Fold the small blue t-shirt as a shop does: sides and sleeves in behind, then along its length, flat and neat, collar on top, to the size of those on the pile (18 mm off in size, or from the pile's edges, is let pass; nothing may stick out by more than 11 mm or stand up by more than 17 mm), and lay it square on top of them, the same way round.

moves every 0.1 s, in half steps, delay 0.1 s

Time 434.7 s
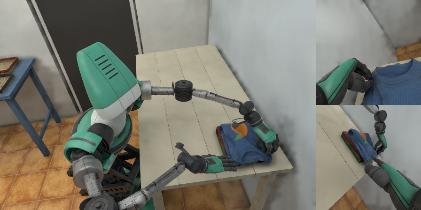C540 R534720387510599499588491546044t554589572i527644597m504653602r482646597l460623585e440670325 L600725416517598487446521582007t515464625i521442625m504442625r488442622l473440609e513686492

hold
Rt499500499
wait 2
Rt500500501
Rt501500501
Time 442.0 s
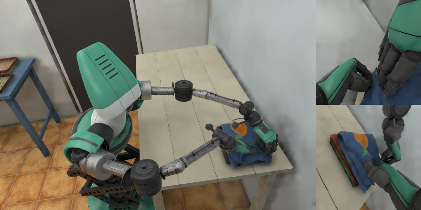C540 R562726409496600492587507549045t556589573i527644597m504653602r482646597l460623585e472672355 L600725416517598486446521582000t515460624i521446626m504446625r488452622l472449609e513686492

R498520501 L497476502
R498510501 L496462505
Rt501500501 L493450507e500472516
R499500498t502500502 L488448514497504499500t500503501i500496500m500496501r500491500l500493500
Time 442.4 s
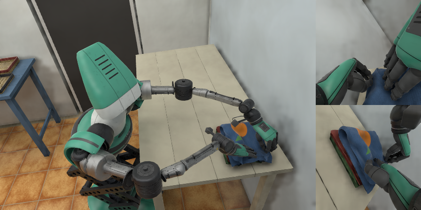C540 R562730409497600492587507549045t554589572i527644597m504654602r482646597l460623585e472673355 L600721416517598486446521582000t515460624i521446626m504446625r488452622l472449609e513684493

L482450525495510499500
Rt499500499 L481456538493512500500m500497500r500492500l499493500
Rt498500499 L478456544493512500500l500496500
L475462551493512500500
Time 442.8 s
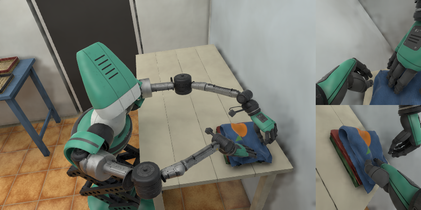C540 R562730409497600492587506549045t555589574i527644597m504654602r482646597l460623585e472673355 L597711421517597483451524584005t515463625i521443626m504443626r488443622l472443609e513681501

L475468555492514498500
Rt501500501 L473478556493514500500
Rt502500501 L475488555493514500500
L476494552491514501500
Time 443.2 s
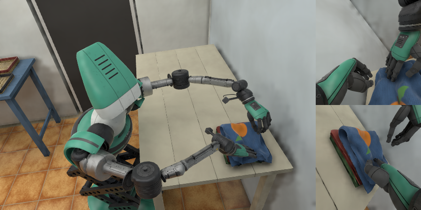C540 R562730409497600492587507549045t554589573i527644597m504654602r482646597l460623585e472673355 L591704432517596476459529587006t515463625i521443626m504442625r488442622l473441609e510682515

Rt499500499 L477498551488514500500
L477500551488514500500e480514547
L477502551488514500500e478514544
L476502550488514500500e477512542
